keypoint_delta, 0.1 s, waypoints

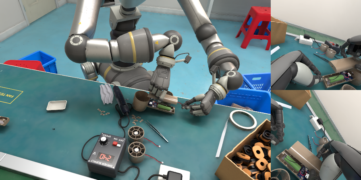R 90 491 531, -20 98 3, -14 0 -99, 17, tips 14 18 91, 14 59 91, 5 37 55, -8 35 48, -18 34 44. L 190 526 518, -86 49 17, 19 -1 98, 0, tips 13 -32 105, 14 -43 105, 5 -36 62, -8 -33 56, -18 -33 50. Camera 1316, 1 65 76, 100 -2 0

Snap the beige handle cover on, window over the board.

R513526503497499488499499517t501503499i501495498m500500500r500499501l500500500 L500500500t500496500i500502500m500500500r500500500l500500500
